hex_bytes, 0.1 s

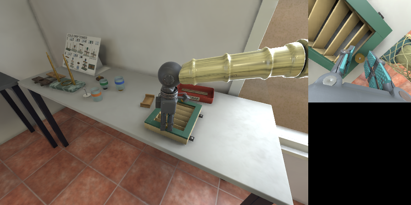R 54 432 437, -1 100 1, -7 1 -100, 38. Base. Camera 498, 0 59 81, 100 0 0

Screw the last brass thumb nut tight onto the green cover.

7FD7FF8067FD7FB7F7A84800800800
